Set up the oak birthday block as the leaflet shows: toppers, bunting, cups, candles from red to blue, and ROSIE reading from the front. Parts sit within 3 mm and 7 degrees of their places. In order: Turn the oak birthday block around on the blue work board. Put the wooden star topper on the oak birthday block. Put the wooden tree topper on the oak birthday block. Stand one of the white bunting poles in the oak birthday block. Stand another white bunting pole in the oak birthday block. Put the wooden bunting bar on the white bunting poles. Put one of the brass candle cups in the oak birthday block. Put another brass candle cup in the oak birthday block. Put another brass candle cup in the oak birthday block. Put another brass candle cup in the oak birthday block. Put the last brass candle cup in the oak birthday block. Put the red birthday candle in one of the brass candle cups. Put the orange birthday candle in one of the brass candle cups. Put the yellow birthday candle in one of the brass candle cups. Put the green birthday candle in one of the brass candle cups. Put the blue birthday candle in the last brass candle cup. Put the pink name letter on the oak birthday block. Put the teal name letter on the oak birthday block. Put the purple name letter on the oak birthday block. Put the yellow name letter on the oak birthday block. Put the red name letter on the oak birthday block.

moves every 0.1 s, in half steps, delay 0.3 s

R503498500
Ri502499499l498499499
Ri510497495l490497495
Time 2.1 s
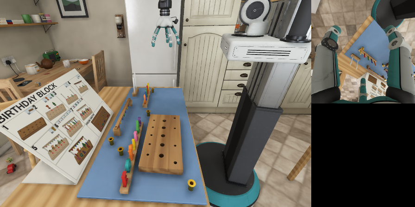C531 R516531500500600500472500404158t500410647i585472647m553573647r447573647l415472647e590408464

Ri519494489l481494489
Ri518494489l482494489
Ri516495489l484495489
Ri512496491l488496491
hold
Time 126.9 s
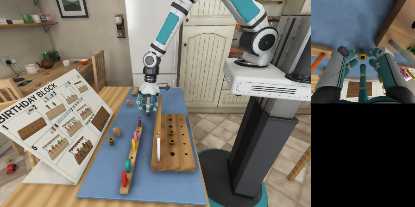C531 R489601414488598483442479421033t500476646i523493647m514520647r486519647l477493647e557457427

R501508502
hold
hold
hold
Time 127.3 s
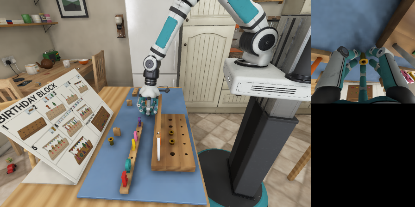C531 R489605414488598483442479422033t500476646i523493647m514520647r486519647l477493647e555460427

R504498502
Rt500501500i498500500m499498500r501499500l503501500
Rt500504500i495501500m497496500r503496500l506502500
Rm497496500
Rt500504501i495502500m497495500r503496500l506502500
Rt500504501i495502500m497495500r503496500l506502500
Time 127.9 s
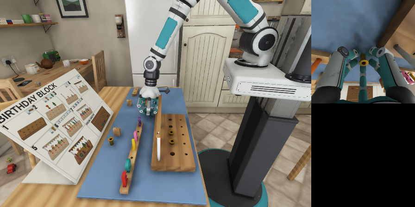C531 R489606414488598483442479421031t500476646i523493647m514519647r486519647l478493647e554460427

Rt500505500i495502500m497495500r503496500l506502500
Rt500506499i494502499m496495499r503496499l506502499
Rt500506499i494502499m496495499r504495499l507502499
Rt500505500i499500499m499499499r503496500l502500499
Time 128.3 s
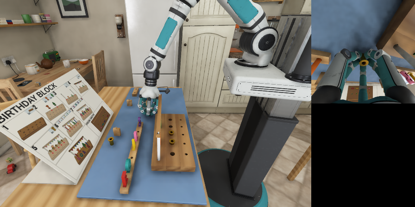C531 R489606414488598483442479421020t500482647i517495647m510514647r489514647l485495647e554460427

Rt500502499i496501498m498497498r502498499l505501497
Rt500504497i493502496m495494496r503496496l508502495
hold
R503496500
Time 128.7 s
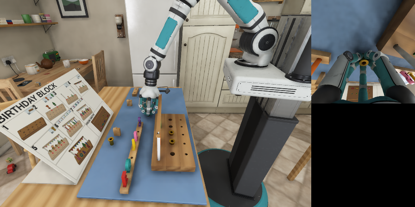C531 R489606414488598483442479421013t500486648i515495647m509512648r491511648l487496648e554460427

R507488502t500503498m496495497r503497498
R514476507
R535468518500506500500
R562466525500516500500
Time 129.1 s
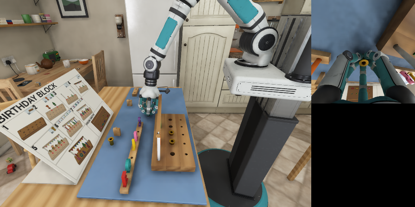C531 R490606414488598483442479421012t500486646i514495647m508511647r492511646l488496647e554460427

R584462524502534499500
R596462517503548497500
R582470500503552497500
R561480483502550499500
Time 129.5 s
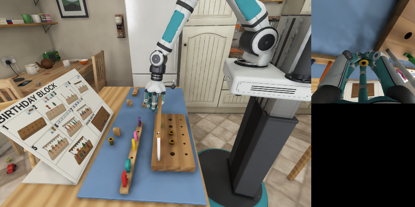C531 R499599417487598484435479427012t500486646i514495647m508511647r492511646l488496647e561454428

R548484476502548499500
R540486470500544500500
R528488462500538500500
R517492455500536500500
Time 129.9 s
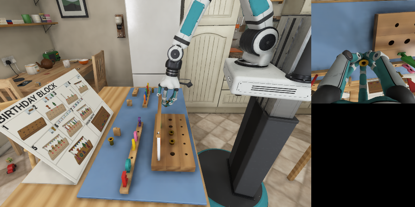C531 R515593416483598492412481456012t500486646i514495647m508511647r492511646l488496647e575444426

R513494453498536501500
R512496446498534501500
R504498427498530501500
R495504409498528501500
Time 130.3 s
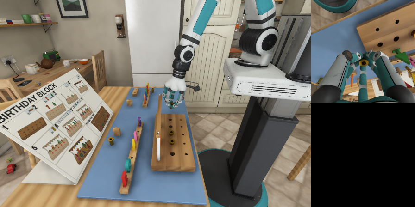C531 R520592408481598498403481483012t500486646i514495647m508511647r492511646l488496647e581441421

R488510409498520501500
R484516420
R487518446
R494520474i494503496m497494496l507501496
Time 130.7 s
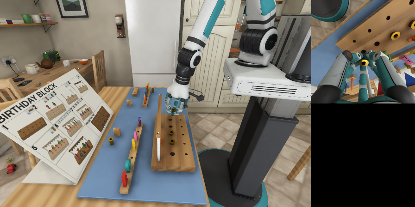C531 R520592391480598502402480504012t500486646i514495647m508511647r492511646l488496647e581443413

R499512493
R502504499
hold
hold
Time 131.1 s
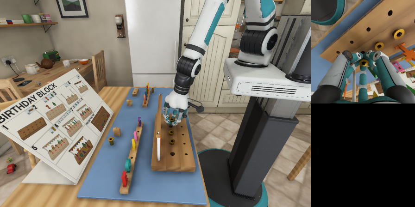C531 R517597380480598502402480506012t500486646i514496647m508511647r492511646l488496647e576447405

R501500502
R501504502
R501506502
R503506503
R503506503
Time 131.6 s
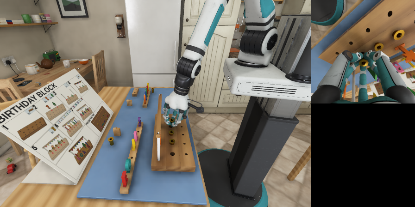C531 R517597380480598501402480506012t500486646i514496646m508511646r492511646l488496647e575448405

R501506502
R500506500
R501506502
hold
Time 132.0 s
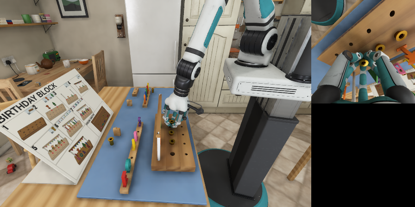C531 R517599380480598501402480506012t500486646i514496646m508511646r492511646l488496647e574449404

hold
hold
Rt500502499i497501499m498497499r501499499l504501498
R501496502t500501500i499500500m500499500r500499500l501500500
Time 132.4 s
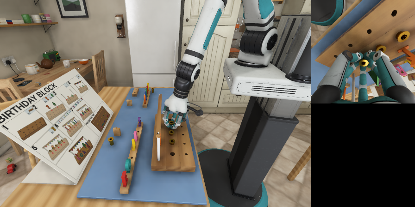C531 R517600380480598501402480506012t500486646i514496646m508511646r492511646l488496647e573450404

Rt500499500i501500500m500501500r500501500l499500500
Rr500501500
R503496500t500499499i501500499m501501499r499501499l499499499
Rt500498500i501500500r499501500l499499500
Rt500495500i505499500m503504500r497504500l495498500
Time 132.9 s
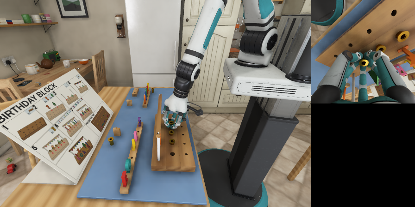C531 R517600380480598501402480506014t500485647i515495647m509512647r491511646l487496648e573449404

Rt500492500i508497500m505507500r495507500l490497500
R501496502t500493500r496507500
Rl494498499
R501494502i501499500r499502501l498499500
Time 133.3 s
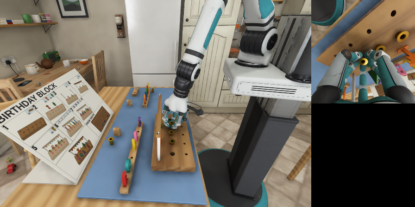C531 R517600380480598501402480506018t500482646i517495647m510513646r490513646l485495647e573449404

R501488502
R504478502
R507466502
R514450499
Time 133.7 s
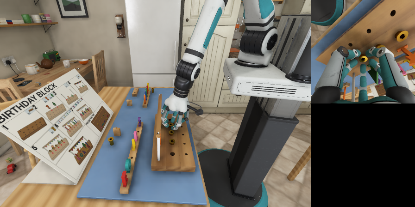C531 R517599380480598501402480506032t500476646i523492646m514519646r486520646l477493646e573449404

R519436495
R514422489501500502500
R502412480
R476412471500504500500
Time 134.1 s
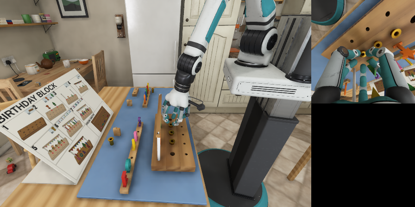C531 R518592380479598501402479506033t500476646i523492646m515519646r486520647l477492647e579445407

R450420464499510498500
R423440460499514498500
R406462458500520500500
R393484461500522500500
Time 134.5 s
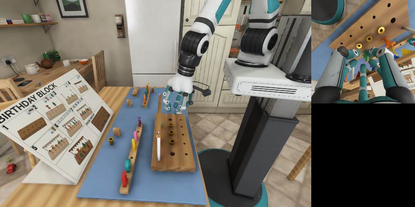C531 R517574376479598502403478507033t500476646i523492646m515519646r486520647l477492647e590439412

R388500465500522500500
R389516472501520502500
R390530476500514503500
R394546481500508503500
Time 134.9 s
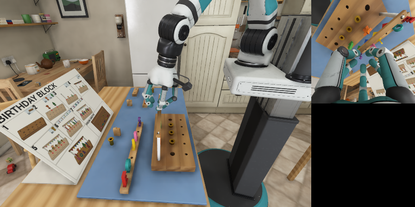C531 R498565367480598504404480520033t500476646i523492646m515519646r486520647l477492647e581444407

R399558487
R408570495
R419578502
R439580511
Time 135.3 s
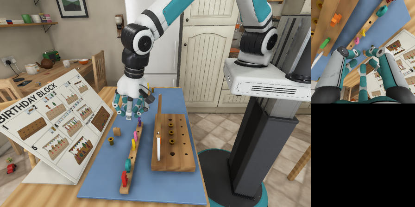C531 R473572361481598507407480531033t500476646i523492646m515519646r486520647l477492647e563459399

R460574515
R480554511
R495534509
R499514506
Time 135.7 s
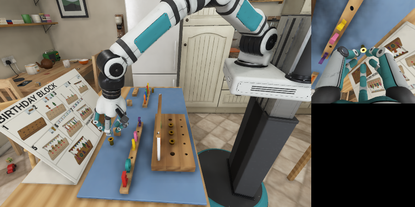C531 R455589360481598508407480531033t500476646i523492646m515519646r486520647l477492647e548479395

R503504503
hold
hold
hold
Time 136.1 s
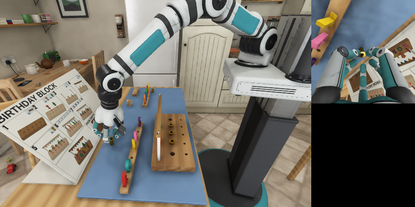C531 R452598362480598507407479531033t500476646i523492646m515519646r486520647l477492647e545485395

hold
R503496500
hold
hold
R504496502
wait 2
R503500503
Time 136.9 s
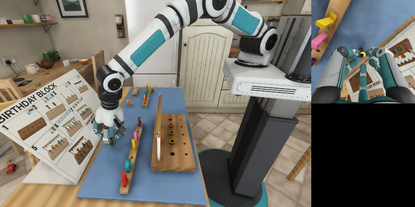C531 R452598362480598507407479531033t500476646i523492646m515519646r486520647l477492647e545485395

R501504504
R503510503
R503516503
R504518502
R503518500
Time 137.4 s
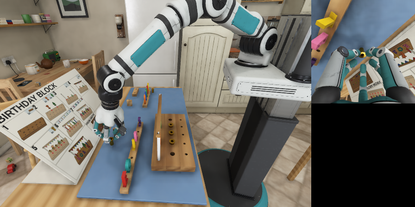C531 R452598362480598507407479531033t500476646i523492646m515519646r486520647l477492647e545485395

R503516500
R501516502
R503512503
R504508502
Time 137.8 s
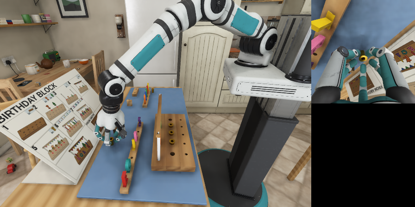C531 R452602362480598507407479531033t500476646i523492646m515519646r486520647l477492647e544487395

hold
hold
hold
Rt500503500i497501500m498498500r502497500l504501500
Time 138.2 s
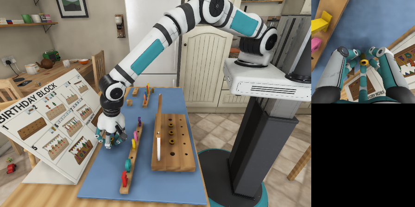C531 R452606362480598507407479531033t500476646i523492646m515519646r486520647l477492647e543489394

R501498502t500504500i496502500m497497500r503496500l505502500
Rt500504500i496502500m497497500r503495500l505502500
Rt500504500i495502500m497496500r503495500l506502500
Rt500504500i495502500m497496500r503495500l506502500
Rt500504500i495502500m497496500r503495499l506502499
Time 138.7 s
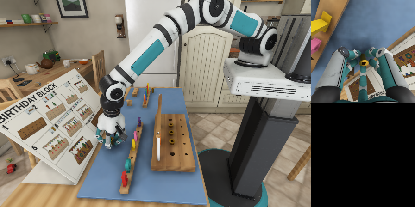C531 R452606362480598507407479531028t500478646i521493647m513518646r487518647l479493647e543489394

Rt500504500i495502500m497496500r504495499l506502499
Rt500504501i495502500m497496500r504496500l506502500
Rt500504500i499500500m497496500r501500500l501500500
Rt500502500i497501499m499498499r501498499l503501499
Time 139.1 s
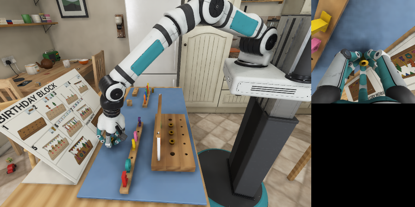C531 R452606362480598507407479531017t500483646i516495647m510514647r491512647l486495647e543490394

Rt500503497i492502496m496494496r504494496l508502495
Rt500503497l508503495
R506490501r505494496
R509478498m496496497l507503496
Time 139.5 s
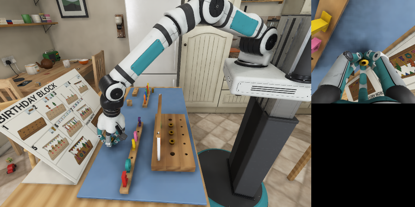C531 R452606362480598507407479531013t500486647i515495648m509512648r492511648l487496648e543489394

R521458494r504495497
R541440493
R563424495
R583416497
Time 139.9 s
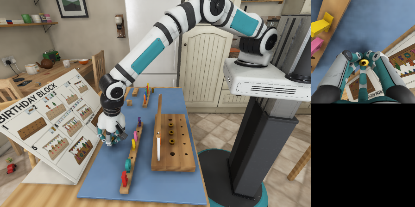C531 R453604362480598507407479531011t500485646i514495648m509511647r493510647l487496647e544488394

R594414501
R600416506500498497500
R602422507500492497500
R600428506500486497500
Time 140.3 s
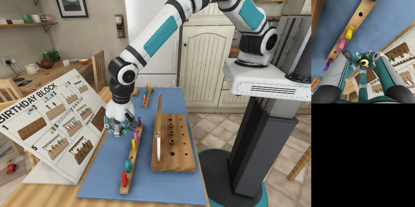C531 R465589361479598507407478531012t500485646i514496648m509511647r492510647l487496647e554471396

R601434503500482497500
R600438499502478499500
R596448488500476500500
R592462474499478498500
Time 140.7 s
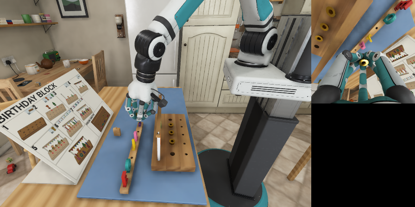C531 R487573361479598505406479526011t500485646i514496648m509511647r492510647l487496647e571452401

R578490459500484497500
R555522444
R531556441t500503499i492502496l507502497
R514584445
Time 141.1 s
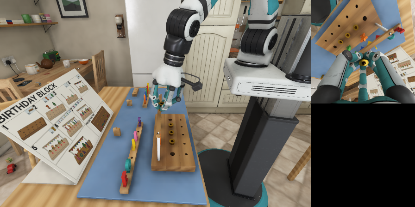C531 R507562359478598502403478510011t500485646i514496648m509511647r492510647l487496647e588441407

R503590456
R498580473
R499568486
R501564494
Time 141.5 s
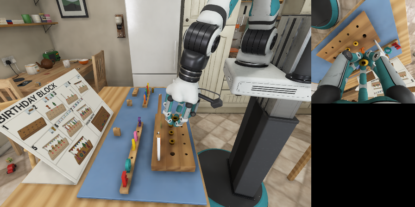C531 R515573346479598502402479507012t500485646i514495648m508511647r492510647l487496648e585445398

R500556497
R502544499
R503528500
hold
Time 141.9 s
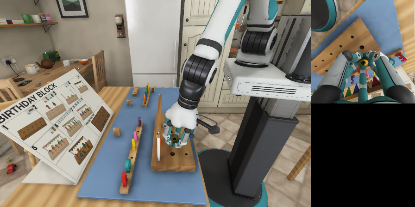C531 R515589342480598502402480507011t500485647i514495648m508511647r492510647l487496648e578453389

R501500502
R501498502
hold
Rm496497497r503496497l508502495
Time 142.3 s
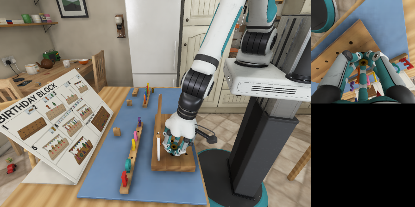C531 R515596341480598502402480507011t500485647i514495648m508511647r492510647l487496648e575457387

hold
R501500502
R503504503
R503506503
R501506502
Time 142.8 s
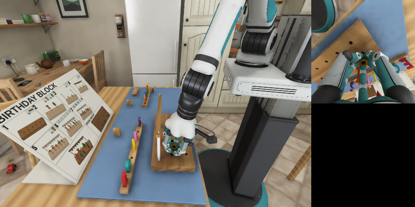C531 R515597341480598501402479507011t500485647i514496648m508511646r492510647l488495647e575457387

R501506502
R501506502t500504498i491501495m497497498l507502496
R501506502
R501506502
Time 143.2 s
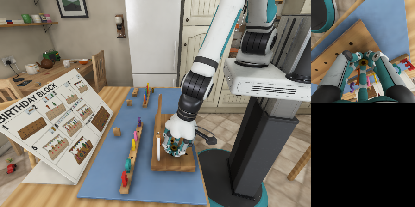C531 R515598341479598501402479507011t500485647i514496648m508511646r492510646l488495647e574458386

hold
hold
R501498502
hold
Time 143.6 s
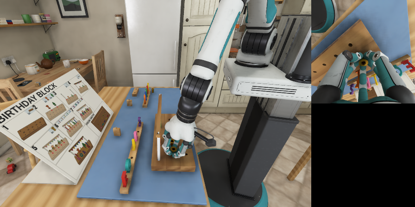C531 R514600341480598501402479507011t500486646i514495647m508511646r492510646l487495647e573459385

hold
hold
R501498502
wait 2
Rt500502499i496501498m498499499r502498499l504501498
R501496502t500499500i499500500m500499500r500499500l501500500
Ri501500500m500501500r500501500l499500500
Rt500499500m501501500r500501500
Ri501500499r499501499l499500499
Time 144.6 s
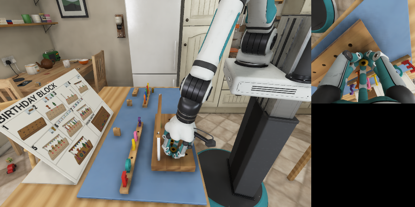C531 R514600342480598501402479507012t500485646i514495647m508512646r492510647l487495647e573459385

R501496502t500499500m501501500r499501500l499499500
Rt500495500i505498500m503504500r497504500l495498500
Rt500492500i507497500m504506500r495508500l492497500
Rm504506500
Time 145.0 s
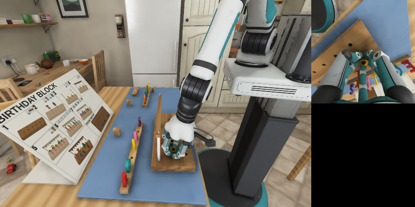C531 R514600342480598501402479507015t500484647i516495647m509513647r491511647l486495647e573459385

R501496502m502504500l495499500
R501492502t500499500i502500500l498500500
R504488502
R504482502
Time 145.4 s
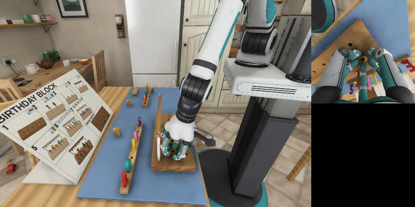C531 R514600342479598501402479507029t500477647i521493647m513518647r487518646l479493647e573459385

R507476505
R515474524500498500500
R524478545
R530482574497498500500
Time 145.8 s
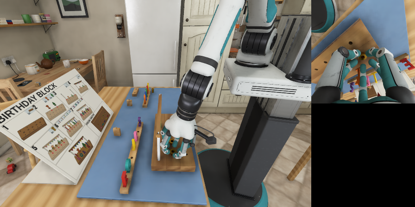C531 R514597342479598501402479507031t500476647i523493647m513519647r486519647l478493647e574457386

R530484600
R527486615499498498500
R524490620499498498500
R516492624499498498500
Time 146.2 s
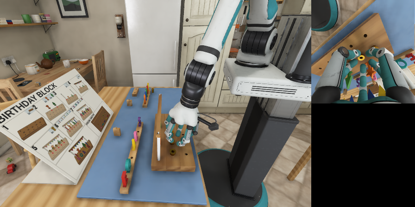C531 R519593354480598500402480506031t500476647i523493647m513519647r486519647l478493647e578451393

R512492625499498498500
R506492624
R503492624502498499500
R498494623500498497500
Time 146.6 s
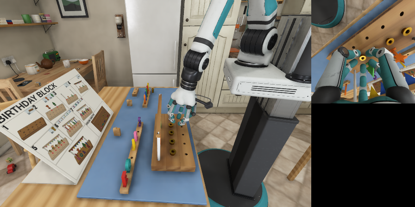C531 R523591380481598498402481504031t500476647i523493647m513519647r486519647l478493647e582443407

R493496624
R486496625500498500500
R483496625
R481496625
